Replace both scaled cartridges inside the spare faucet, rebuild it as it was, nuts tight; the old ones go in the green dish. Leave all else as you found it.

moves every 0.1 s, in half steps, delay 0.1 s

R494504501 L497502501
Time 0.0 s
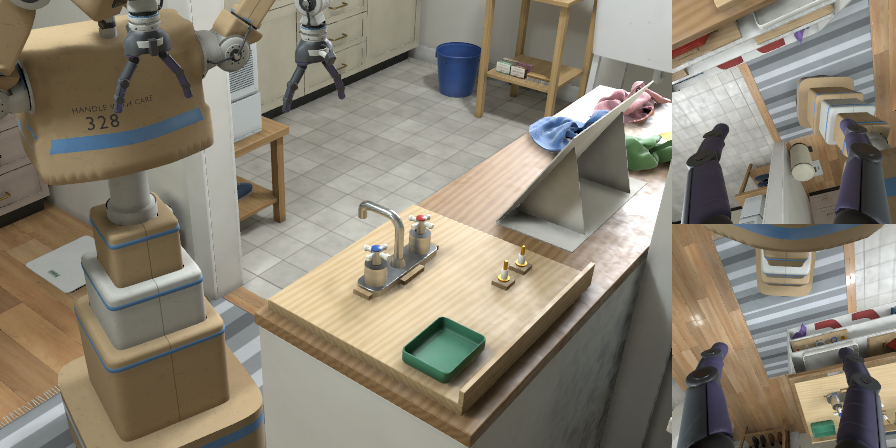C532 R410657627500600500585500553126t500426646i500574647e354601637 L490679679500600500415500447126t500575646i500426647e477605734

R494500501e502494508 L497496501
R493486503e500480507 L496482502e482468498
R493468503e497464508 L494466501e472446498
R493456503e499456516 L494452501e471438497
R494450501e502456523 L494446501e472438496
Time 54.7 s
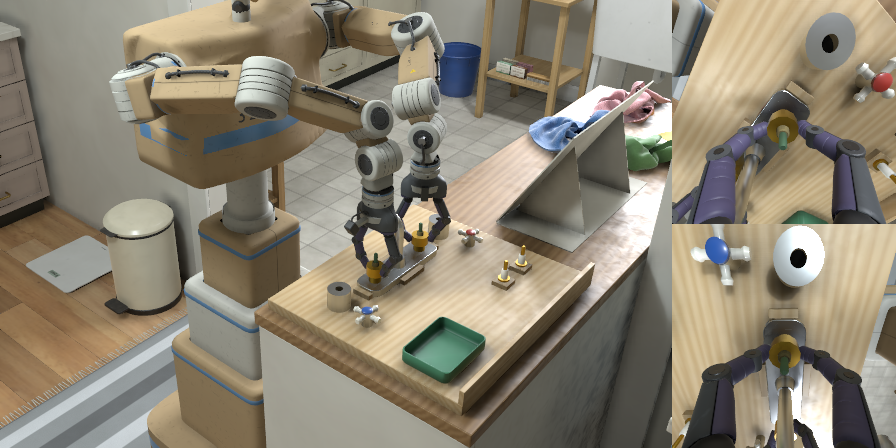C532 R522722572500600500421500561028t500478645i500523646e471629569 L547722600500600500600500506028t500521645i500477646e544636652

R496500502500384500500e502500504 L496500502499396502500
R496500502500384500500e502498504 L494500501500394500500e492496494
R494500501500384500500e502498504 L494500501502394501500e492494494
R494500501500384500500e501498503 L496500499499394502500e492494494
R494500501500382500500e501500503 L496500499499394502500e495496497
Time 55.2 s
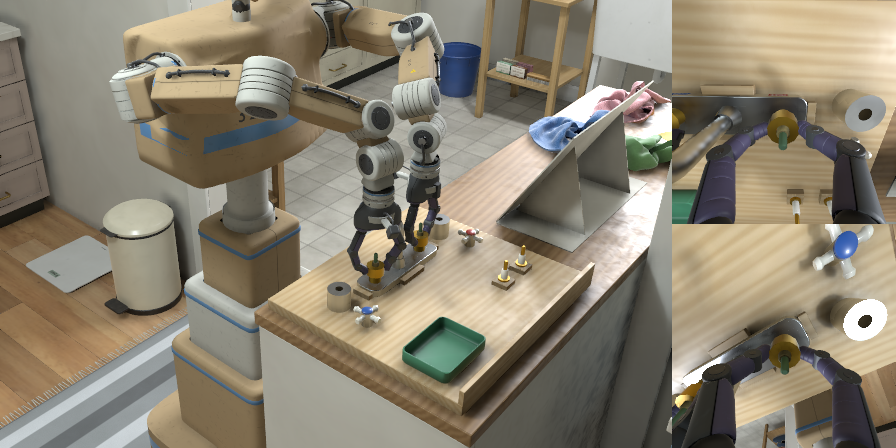C532 R522722572500600500408500461028t500478645i500523646e471629569 L547722601500600500553500585028t500521645i500477646e544636652

R494500501500384500500e502500504 L496500499499394502500
R496500499500386500500e502500501 L496500499500394500500e494496498
R496500499500390500500 L497498501500400500500
R496496499500430500500 L497494501500438500500e494488498
R496490499 L497492501
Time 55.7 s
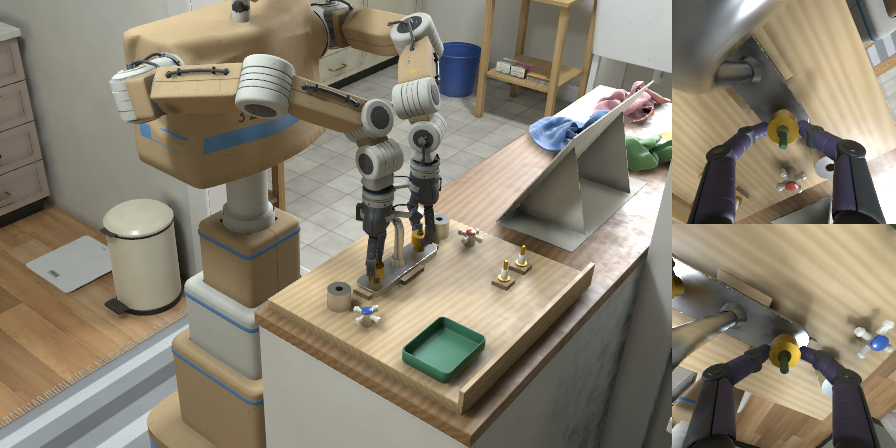C532 R522722572500600500483500402028t500478645i500523646e471629569 L547722601500600500466500594028t500522645i500477646e543636652

R496492499498496499500 L497492501498496499500
R497496501 L497494501
hold
L498500503
hold
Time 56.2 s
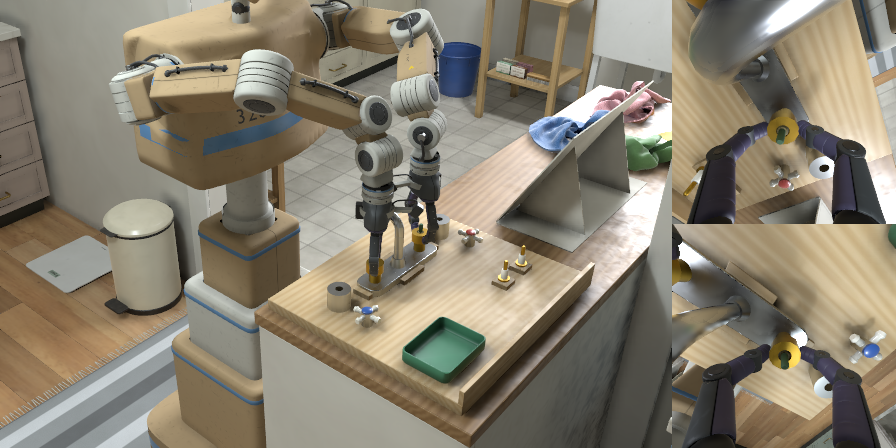C532 R522721572500600499487499401028t500478645i500523646e471627570 L547720600500600500461500592028t500521645i500477646e543634652

hold
hold
R496484502 L498484503
R496466502 L498466503
R497446501 L498448503e487456501
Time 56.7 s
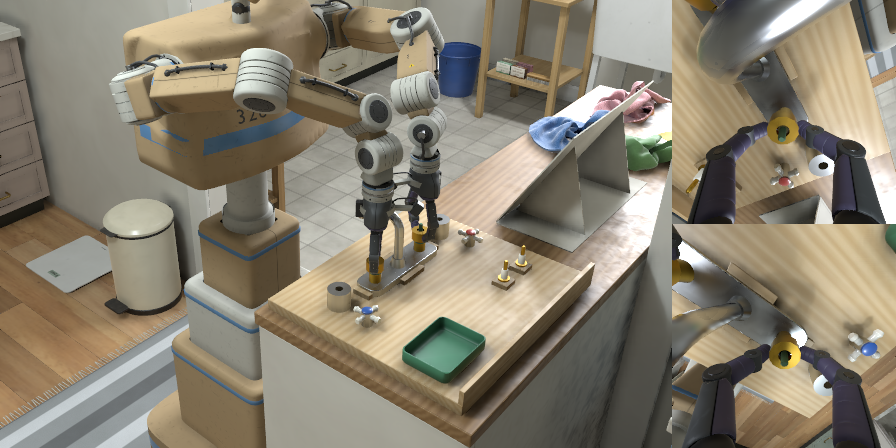C532 R522718572500600499487499401028t500478645i500523646e470626570 L547718600500600499462501592028t500521645i500477646e544634653

R493438503502502501500 L496438507500504500500e487446506
R479446503500506500500 L493446524500516500500e504450519
R458462501500512500500 L493462546502532501500e522456536
R432484501500520500500 L492484567502550501500
R411504501502526501500e445490435 L487500580500562500500
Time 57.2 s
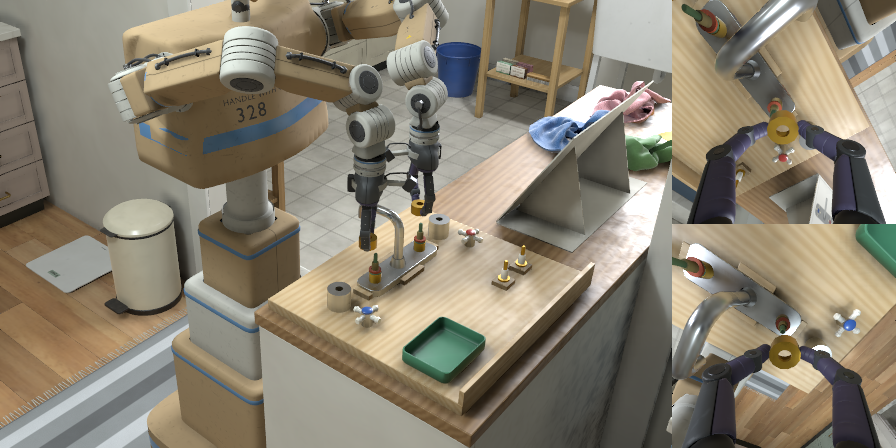C532 R517706572501600499481500402028t500478645i500523646e465616567 L546705606500600499477501597028t500521645i500477646e545622658

R403528501502528501500 L486518587500566500500
R409548499502526501500 L488534583502564501500
R426570499499522502500 L489562574502558501500
R448584502499514502500 L491582561502548501500
R472582503502508501500 L494588542502532501500
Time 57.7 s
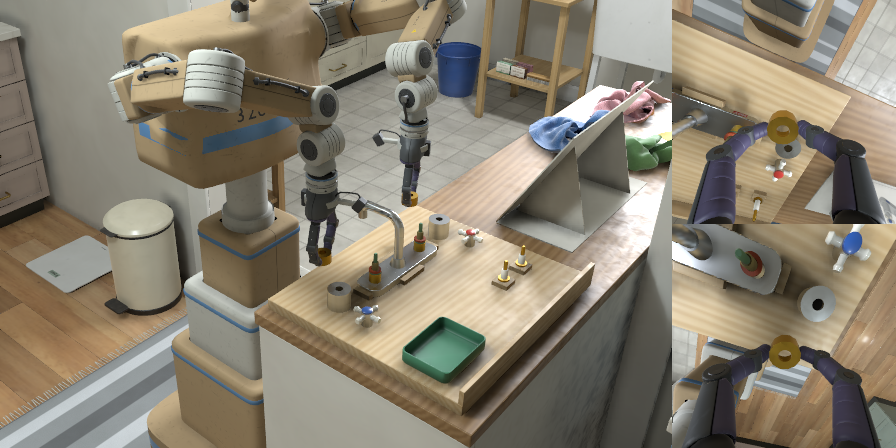C532 R495717572501600499460500408028t500478645i500523646e453619551 L543715626500600499532501595028t500521645i500477646e557621673

R484572502502504501500 L496582524500516500500
R493550500 L496560509500506500500
R496526502 L497532505
R496512502 L496514502
L497506501
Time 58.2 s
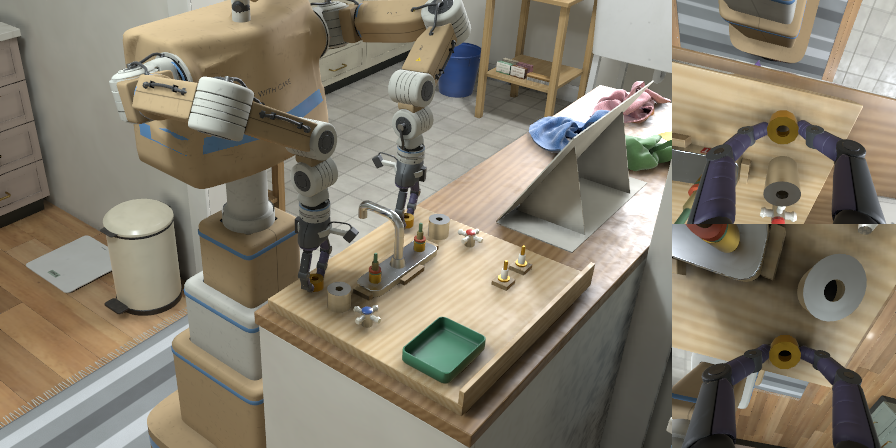C532 R492730572500600500458500409028t500478645i500523646e455630549 L542730631499600500543500590028t500521645i500477646e561631673

R499502502
hold
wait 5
R500502500
hold
hold
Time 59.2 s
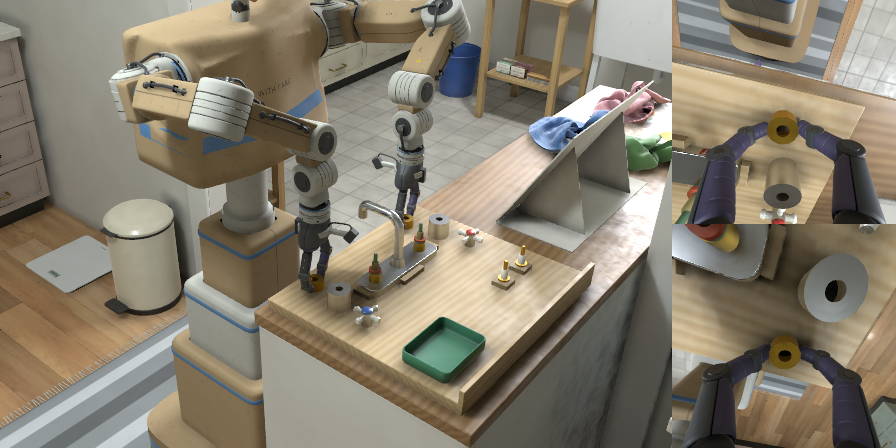C532 R493731572500600500458500409028t500479645i500523646e455630549 L542730631499600500543501590028t500521645i500477646e561632672

hold
R499504502t500513495i500480493 L499502502t500487495i500520493
Rt500501500i500499500 L499504502t500501500i500501500
Rt500498500i500502500 Lt500502500i500498500
Rt500496500i500503500 Lt500504500i500496500
Rt500490500i500508500 Lt500509500i500492500
R499500502t500490500i500509500 L499498502t500510500i500491500
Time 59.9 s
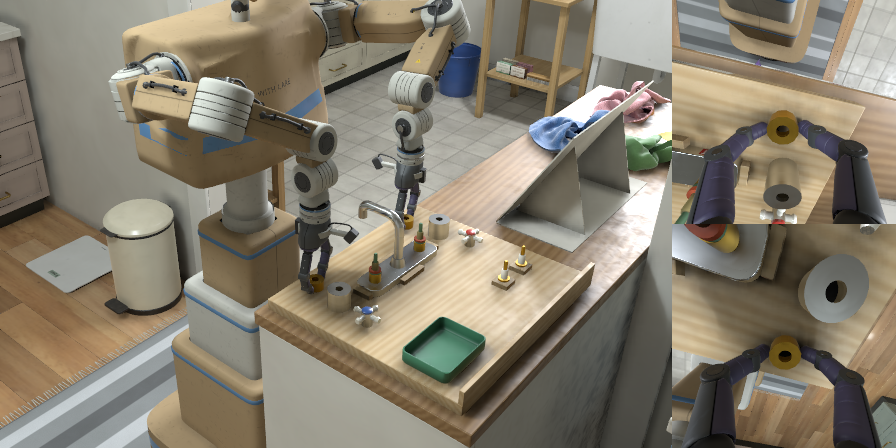C532 R493731572500600500458500409034t500476646i500526646e455630549 L542731631499600500543501590034t500524645i500474646e561632672

R496482502t500494500i500506500 L498482503t500507500i500495500
R499462502498502499500i500502500 L497462501500502500500
R506436502498510499500 L498436492500508500500
R518420502500518500500 L501420484501518498500
R535424502502534501500 L504426464501536498500
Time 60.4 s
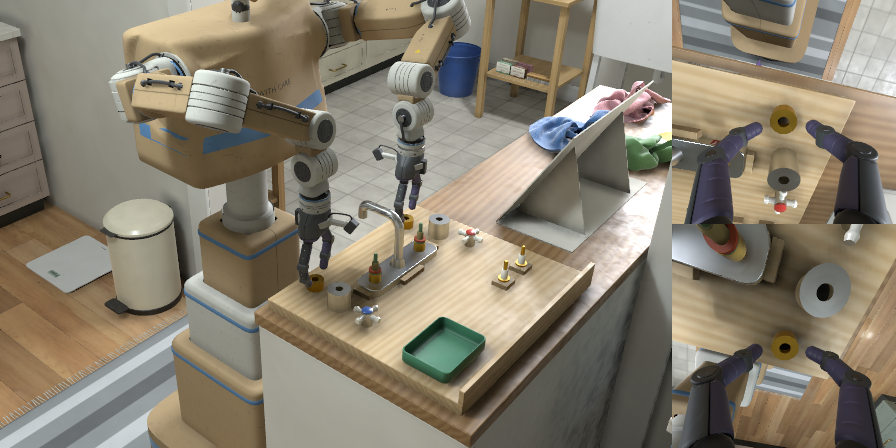C532 R493723572501600499455500411050t500467646i500533646e453625549 L542723630499600499545501589050t500534645i500467646e560627674

R549446502502550501500 L504446450500550500500t500500501
R558468500500558500500 L507466440500556500500e458468462
R561482502500560500500 L508482438500560500500
R560494504500560500500 L508494438499560497500
R560498504498560499500 L506500437498562499500
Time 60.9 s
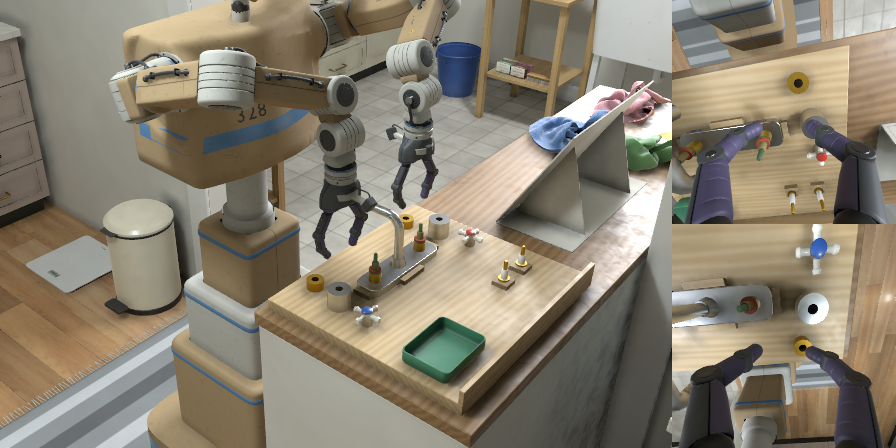C532 R506710572500600500422500438050t500467646i500533646e458620556 L544710617499600500578500563050t500534646i500467646e552618667

R558504503498558499500 L507504440498560499500
R555510503498556499500 L504508443498556499500
R539520502498542499500 L503518459498542499500
R519526501498522499500 L502526479498522499500
R506520502 L500520493498510499500
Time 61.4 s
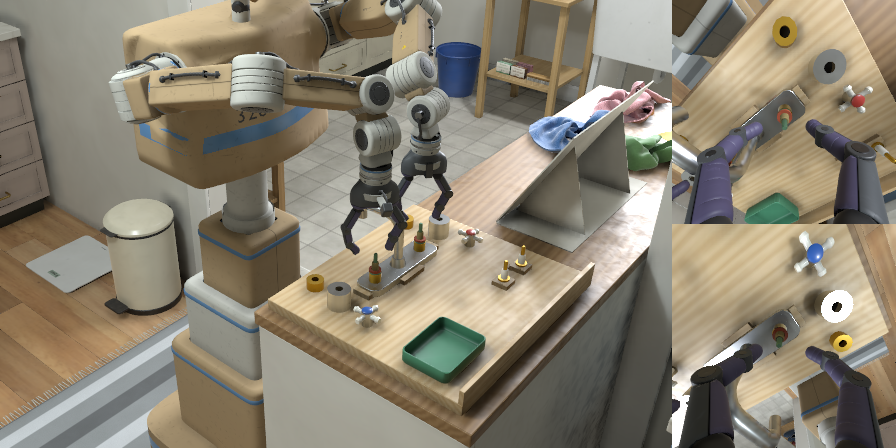C532 R521711572499600500402499483050t500467646i500533646e469627567 L546711602499600500598501518050t500534646i500467646e541621655

R501510503 L497510501
hold
hold
hold
hold
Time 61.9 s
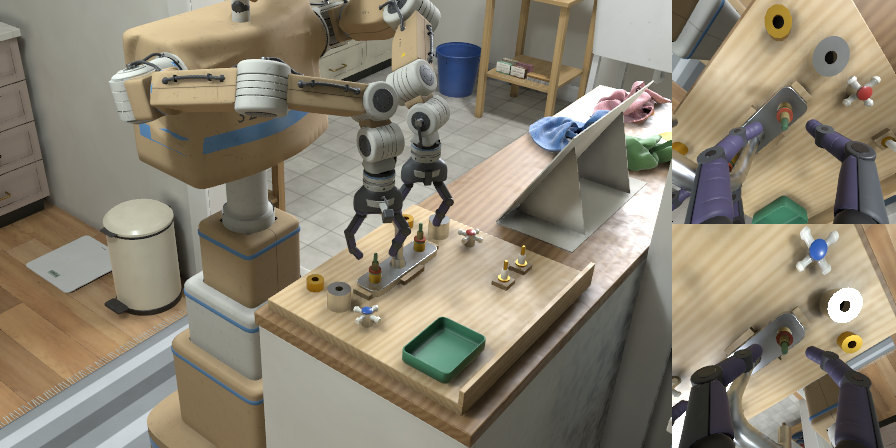C532 R522714572500600500401500486050t500467646i500533646e470629568 L547713601500600500599501513050t500534646i500467646e540623653

hold
hold
R496500502
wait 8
R494518501500502500500t500504501i500496501 L499518502t500494500i500504501
R494534501 L499532502
R496540499t500505500i500495500 L499540502t500494499i500505500e506534492
R497536501t500506500i500495500 L499538502t500494500i500506500e506538492
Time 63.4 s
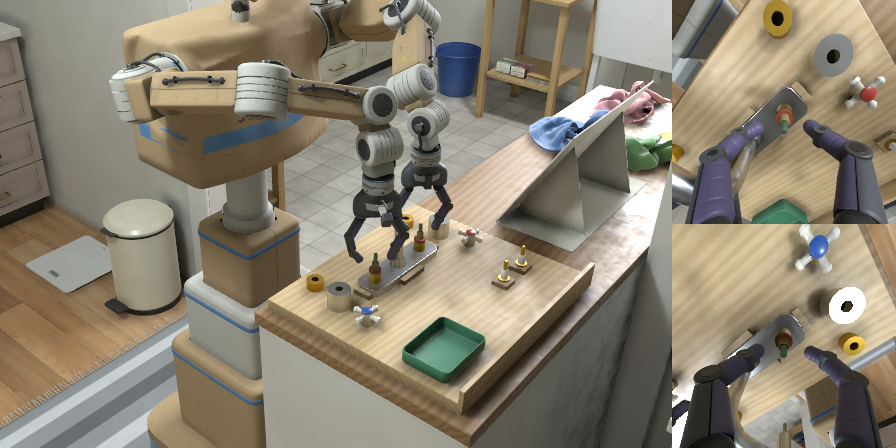C532 R522717572500600500401500487045t500470646i500531647e470631567 L547716600499600500599501513044t500530646i500469647e540625653

R499528502t500506500i500495500 L498528503t500495500i500506500e503530492
R496516502t500505500i500495500 L498516503t500495500i500505500e497514493
R496506502t500505500i500495500 Lt500495500i500506500
R496504502t500505500i500495500 L498504503t500495500i500506500
Rt500505500i500495500 Lt500495500i500506500
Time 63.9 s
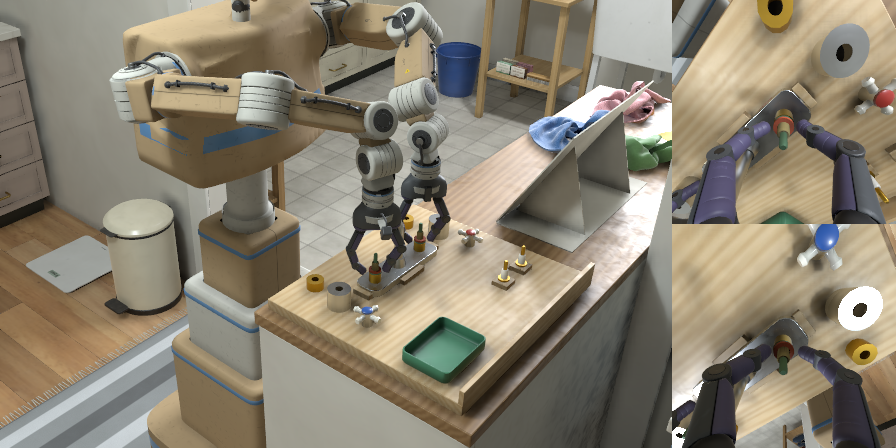C532 R522722572500600500401500487030t500478646i500524647e471634567 L547722600499600500599501513028t500522646i500477647e542631652

Rt500505500i500495500 Lt500495500i500506500
Rt500500499i500495500 Lt500498499i500503499
Rt500502499i500498499 Lt500496498i500507497
Rt500506498i500494498 Lt500492497i500512495
Rt500510497i500490496 Lt500491497i500513495
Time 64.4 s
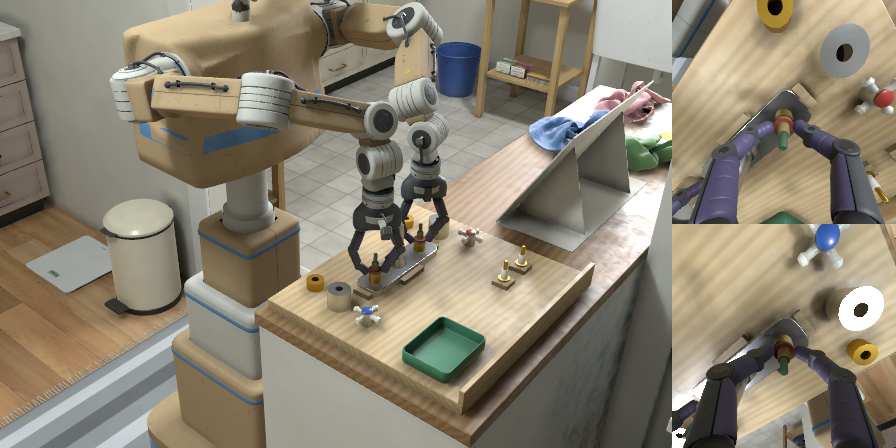C532 R522723572500600500401500487022t500481646i500519647e471634567 L547722600500600500599501513021t500518646i500481647e542631652

Rt500510496i500487495 Lt500491497
R496500502t500509497 L498500503i500513496
R496494502 L498494503
R496484502 L498484503
R496468502t500509497 L498468503
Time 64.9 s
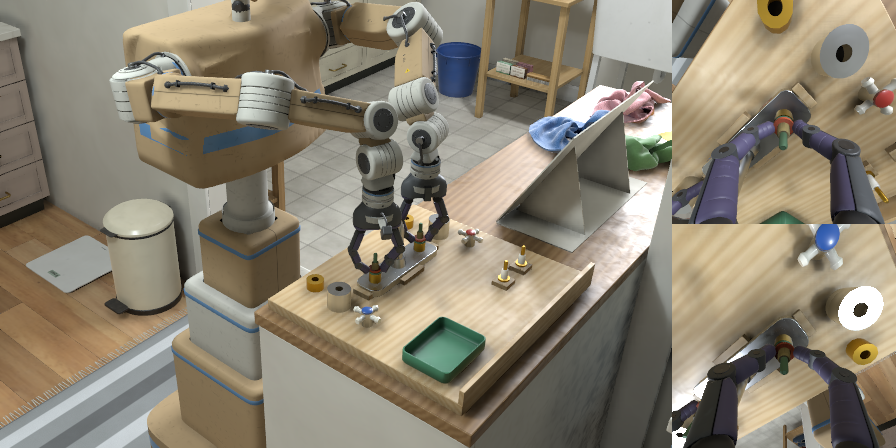C532 R522722572500600500401500487019t500483646i500518646e471634567 L547722600500600500599501513019t500518646i500482646e542630652

R497454501 L498454503
R497442501 L498442503
R496436499 L499436504501500498500
R493446486500502500500e489454509 L515444510
R488462463e486462503 L535460516500502500500
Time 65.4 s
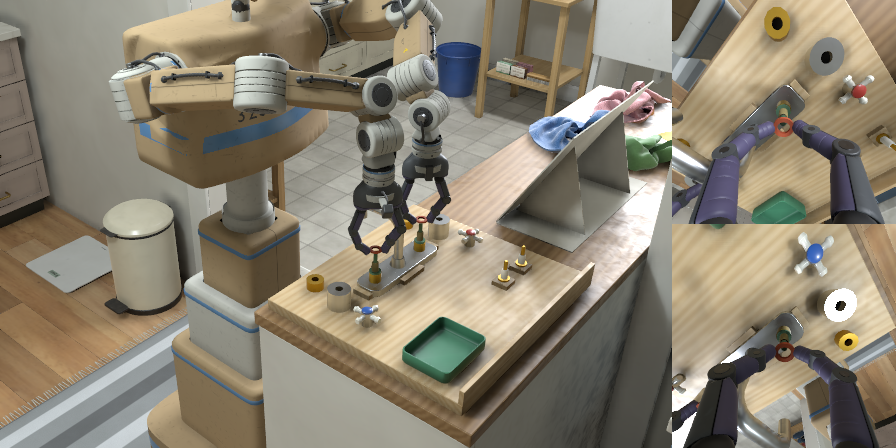C532 R522709572500600500401500487019t500483646i500518646e469626567 L547709601500600499599500513019t500518646i500482646e541622654

R487480433500504500500 L563482525500504500500
R483498414500506500500 L583500534500506500500
R479518405 L589520535502506501500
R479538412500504500500 L583536534500504500500e527538506
R483560431500504500500 L566560527501504498500e524556499
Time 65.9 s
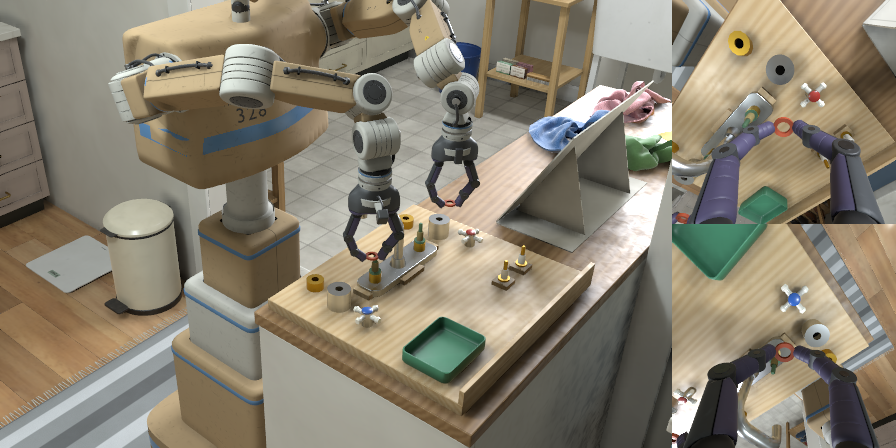C532 R519705554500600500400500490019t500483646i500518646e465623563 L564705607499600500600501510019t500518646i500482646e546621659

R488574456 L543576522e517564492
R491568477 L520568513e508552491
R493548493 L504548508e504534493
R494526501498502499500 L498526503e500518493
L498510503498500499500e494510494
